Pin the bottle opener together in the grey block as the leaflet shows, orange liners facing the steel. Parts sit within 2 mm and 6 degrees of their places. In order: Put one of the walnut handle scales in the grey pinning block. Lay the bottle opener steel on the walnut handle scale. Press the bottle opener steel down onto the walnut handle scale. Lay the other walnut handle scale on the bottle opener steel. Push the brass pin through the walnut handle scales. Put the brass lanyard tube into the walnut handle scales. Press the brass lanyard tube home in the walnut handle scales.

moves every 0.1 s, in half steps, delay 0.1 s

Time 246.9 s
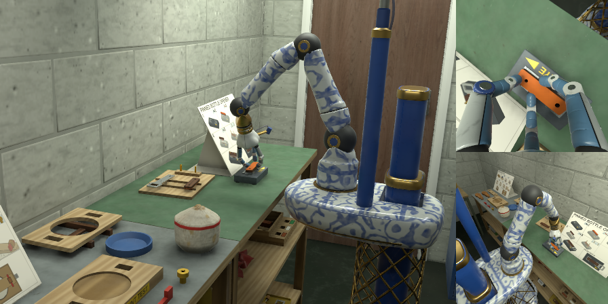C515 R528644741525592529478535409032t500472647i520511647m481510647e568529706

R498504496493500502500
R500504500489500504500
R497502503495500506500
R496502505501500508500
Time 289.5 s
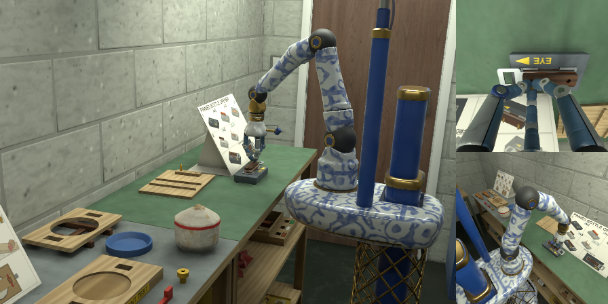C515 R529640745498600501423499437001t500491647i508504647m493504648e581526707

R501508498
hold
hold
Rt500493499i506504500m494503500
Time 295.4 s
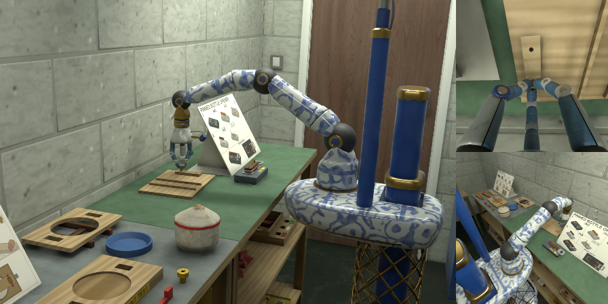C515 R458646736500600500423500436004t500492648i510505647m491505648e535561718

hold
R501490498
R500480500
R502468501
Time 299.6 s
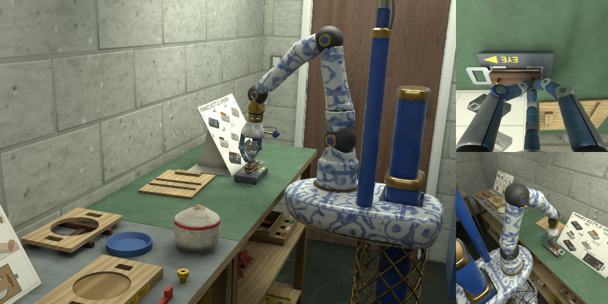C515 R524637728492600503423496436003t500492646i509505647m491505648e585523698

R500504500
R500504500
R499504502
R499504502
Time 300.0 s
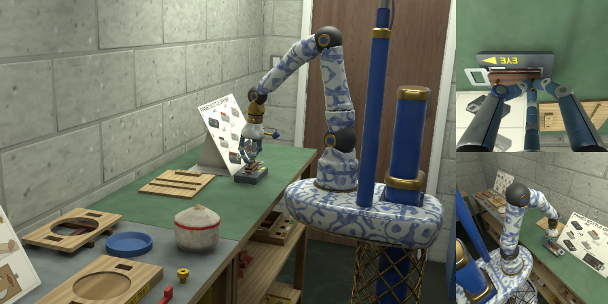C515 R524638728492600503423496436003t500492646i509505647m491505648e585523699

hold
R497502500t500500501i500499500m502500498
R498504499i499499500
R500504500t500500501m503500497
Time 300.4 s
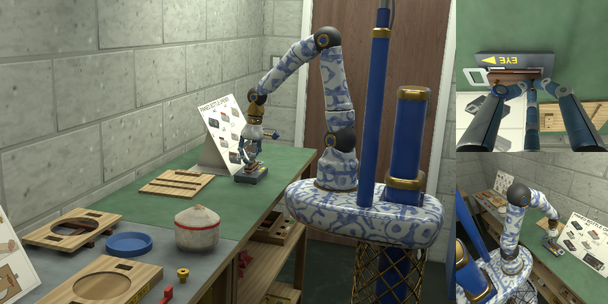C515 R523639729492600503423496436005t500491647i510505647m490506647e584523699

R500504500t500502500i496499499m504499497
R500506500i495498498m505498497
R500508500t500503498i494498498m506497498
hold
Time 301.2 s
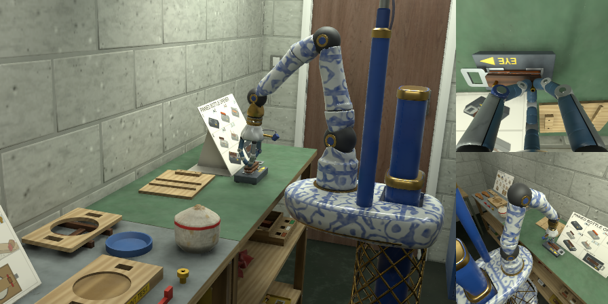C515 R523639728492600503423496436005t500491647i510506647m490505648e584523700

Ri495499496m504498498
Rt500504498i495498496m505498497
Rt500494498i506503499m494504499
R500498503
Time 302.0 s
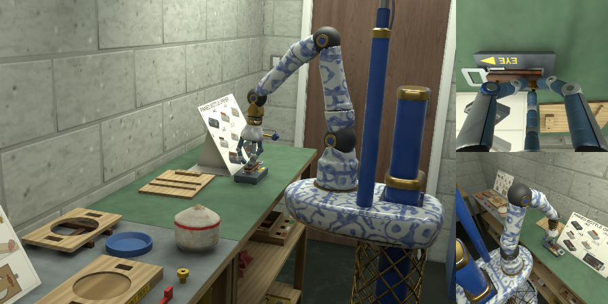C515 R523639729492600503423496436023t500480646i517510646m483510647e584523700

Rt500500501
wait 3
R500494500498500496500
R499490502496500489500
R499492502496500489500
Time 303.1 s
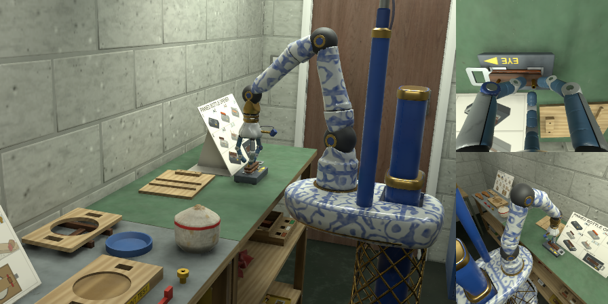C515 R523637729499600500423500436023t500481646i517509646m483510647e582524702

hold
Rt500507502i494497501m506497501
hold
Rt500509500i494496500m507496500
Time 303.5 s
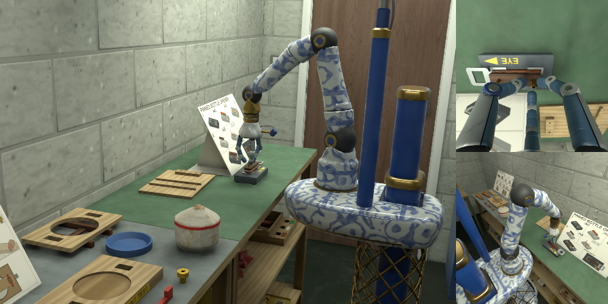C515 R523637729499600500423500436014t500486648i513508648m486508648e582524702

Rt500506498i495497499m505497498
hold
hold
Rt500503500i497499499m503498499
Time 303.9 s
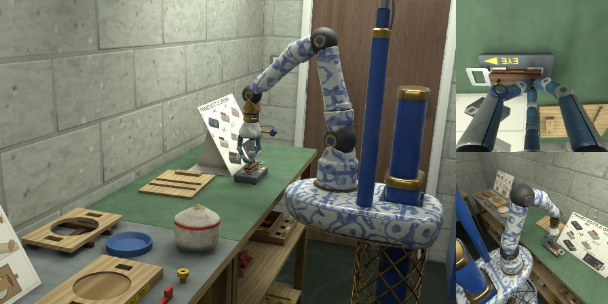C515 R523637729499600500423500436005t500491647i510506647m490506647e582524702

Rt500504499i495498498m505497498
Rt500505499m506497497
Rt500505498i494497497m507496497
Rt500505498i493496496m508496496
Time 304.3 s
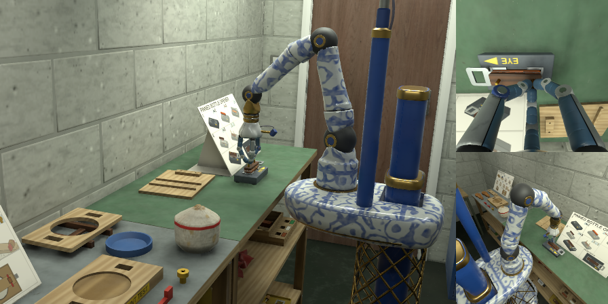C515 R523637729499600500423500436004t500492647i509506647m491506647e582524702

Rt500505497m509495496
hold
hold
hold
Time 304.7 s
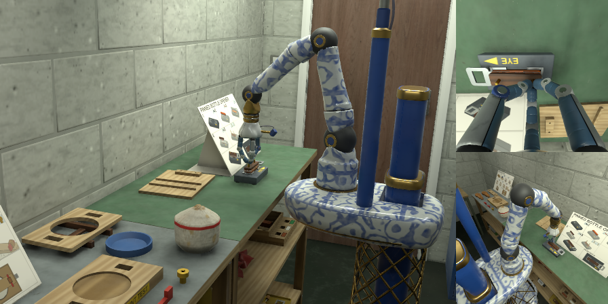C515 R523637729499600500423500436003t500492647i509505647m491505647e582524702

hold
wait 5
R503498500
R504498498
R505500497
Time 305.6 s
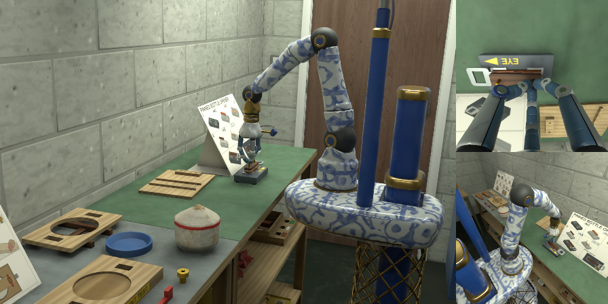C515 R524637729499600500423500436003t500492647i509505647m491505647e582524701

R504502498
R503502500
R502504501
R500504500t500500499i499499500m500500499
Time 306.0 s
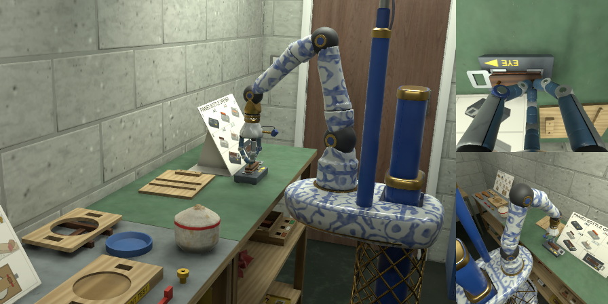C515 R524638728499600500423500436003t500492647i509505647m491505647e582524701

R500500500i498499499m501499498
R500502500
Rt500502500i496498498m503498497
Rt500503500i496498498m504498498
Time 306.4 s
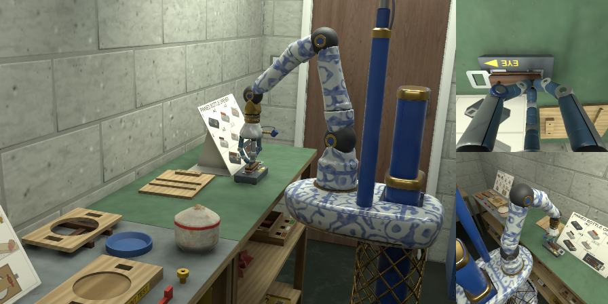C515 R524638728499600500423500436004t500491647i509505647m490505646e582524701

Rt500504500i495498497m506498498
hold
Rt500495500i503502500m497502500
R500502500t500493499i506503500m494503500
Rt500493499
Rt500491499i507503500m494503499
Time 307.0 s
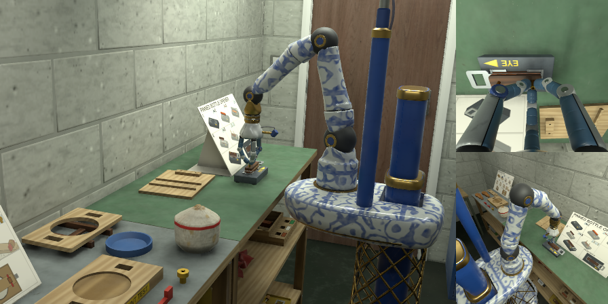C515 R524638728499600500423500436012t500487647i513507646m487507646e582524701

Rt500494500i504502500m497502500
R500500500t500497500i502501500
hold
Rt500501500
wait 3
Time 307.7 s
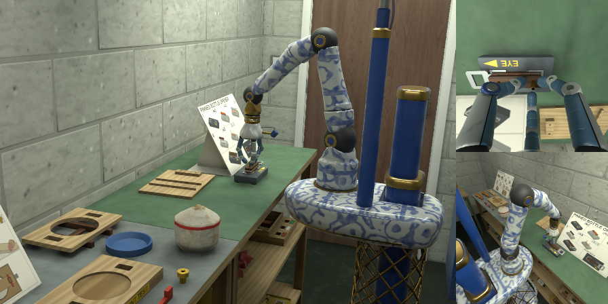C515 R524638728499600500423500436023t500481647i517509646m483510646e582524701

R497502500500500497500
hold
R499502502500500500500
hold
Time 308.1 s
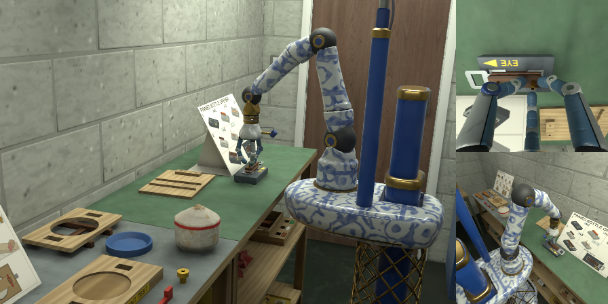C515 R524639729500600500423500436023t500481647i517509646m483510646e581524702

hold
Rt500508501i494497501m506497501
hold
Rt500509499i494497500m506496500
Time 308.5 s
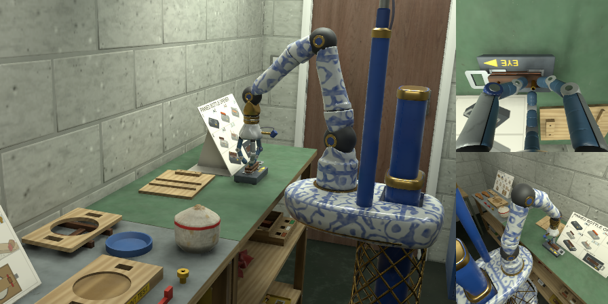C515 R524639729500600500423500436013t500487648i514508648m486508648e581524702

Rt500505499i495497499m505497499
hold
hold
Rt500502500i496498499m504498499
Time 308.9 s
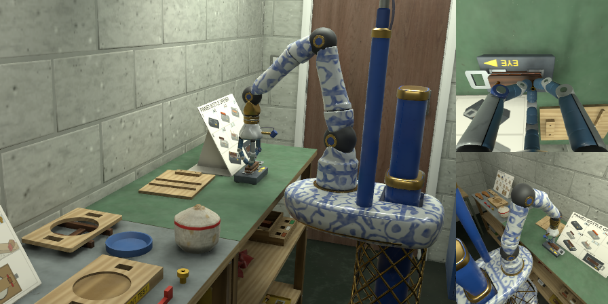C515 R524639729500600500423500436005t500491647i510506647m490506647e581524702

Rt500503499i494497498m505497498
Ri493497497m506496497
Rt500504498i492497496m507496496
Ri492496495m508496496
Ri491496495m509496496
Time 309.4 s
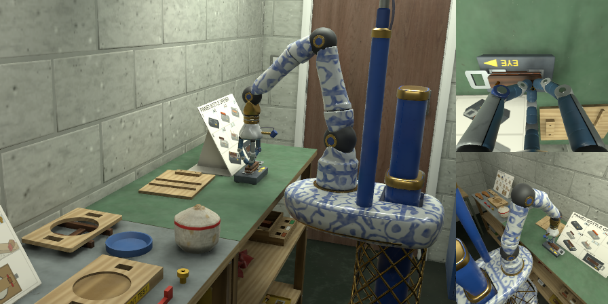C515 R524639729500600500423500436004t500492647i509505647m490505647e581524702

hold
R500498500
hold
hold
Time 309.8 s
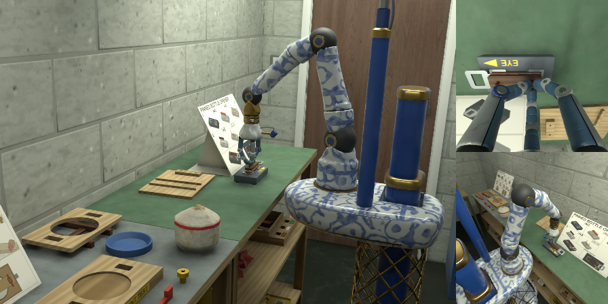C515 R524639729500600500423500436003t500492647i509505647m491505647e581524702

hold
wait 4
R499498502
R496500502
R496500502
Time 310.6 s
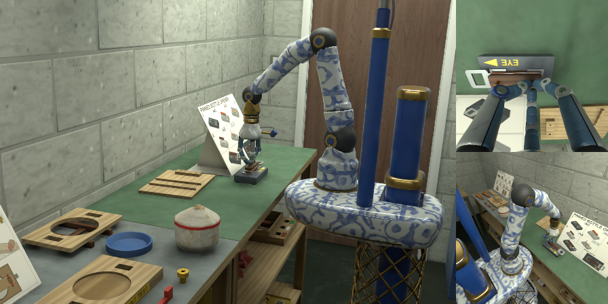C515 R523638729500600500423500436003t500492647i509505647m491505647e581524702

R496500502
R499502502
hold
R500502500
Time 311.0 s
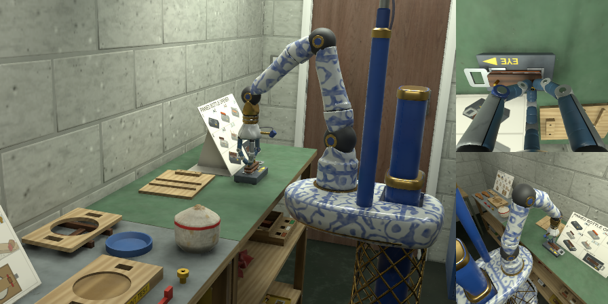C515 R523639729500600500423500436003t500492647i509505647m491505647e580525703

R500504500
R500506500
hold
R503504500
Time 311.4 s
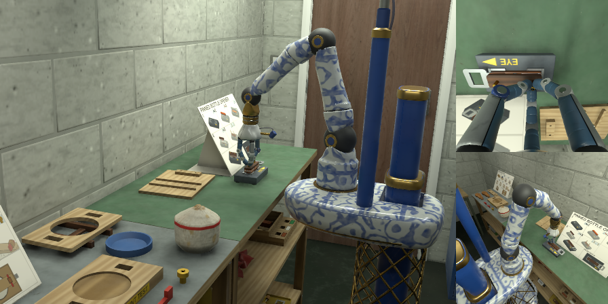C515 R523639729500600500423500436003t500492647i509505647m491505647e580525703

R503504500
hold
hold
Rt500493499i506503500m494503500
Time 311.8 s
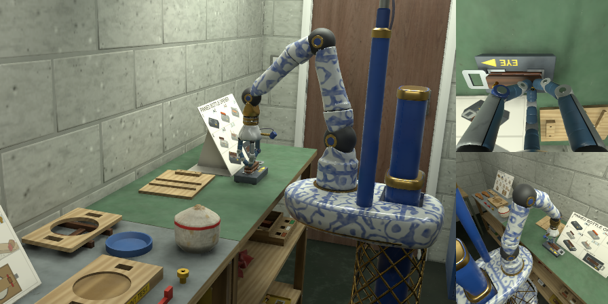C515 R523640729500600500423500436003t500492647i509505647m491505647e580525703

hold
Rt500493499i506503500m494503500
Rt500491500i506504500m494504500
Rt500495501i503502500m497502500
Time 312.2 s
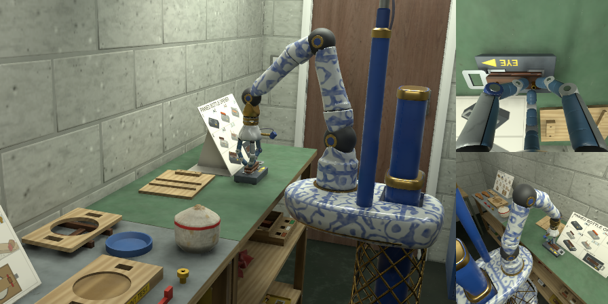C515 R523640729500600500423500436019t500483646i516508647m484508647e580525703

Rt500498501i501501500m499501500
hold
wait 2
R500490500
R501478498502500501500
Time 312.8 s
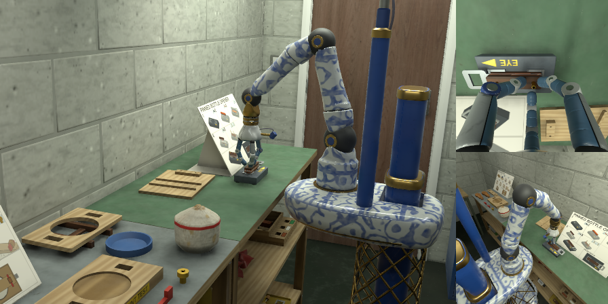C515 R523640729500600500423500436022t500481647i517509647m483509647e581525703

R501470498510500506500
R503466497521500510500
R504466495527500515500
R507468495530500518500
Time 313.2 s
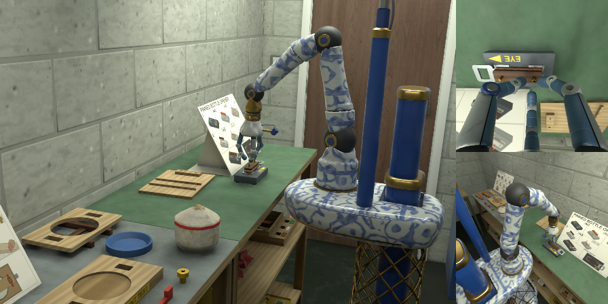C515 R524633729494599511423503437022t500481647i517509647m483509647e588522693

R508470494531500516500
R508470494531500516500
R508472494531500516500
R512472492531500516500
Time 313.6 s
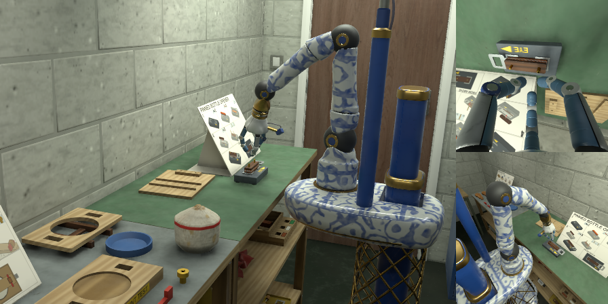C515 R525626728482592534422508438022t500481647i517509647m483509647e600521681

R512472492533500517500
R512476492530500515500
R508484497519502508500
hold
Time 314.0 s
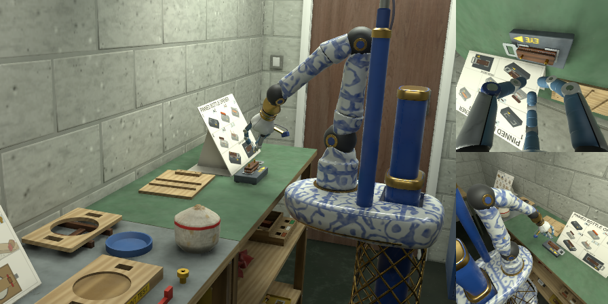C515 R527620727472579554421513440022t500481647i517509647m483509647e608523670

R500498500
R500500500500500500500
R500500500
hold
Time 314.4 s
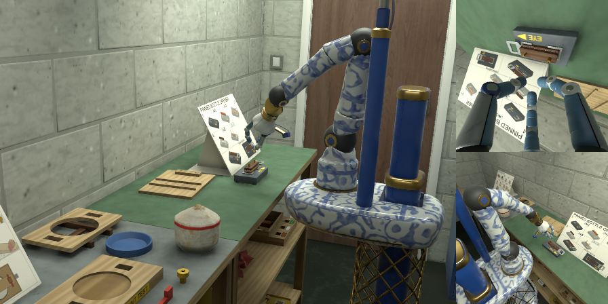C515 R527620727472578555421513441022t500481647i517509647m483509647e608523670

hold
hold
hold
hold
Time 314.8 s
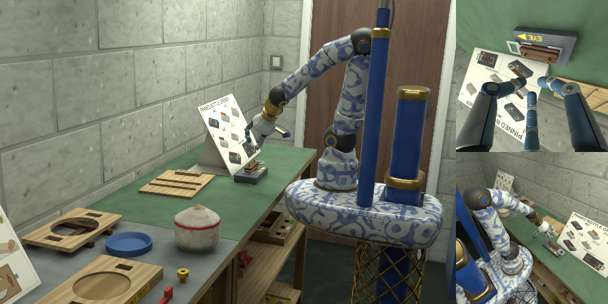C515 R527620727472578555421513441022t500481647i517509647m483509647e608523670

hold
hold
hold
hold
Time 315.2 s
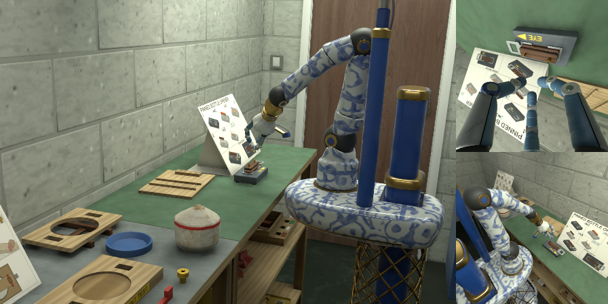C515 R527620727472578555421513441022t500481647i517509647m483509647e608523670

done
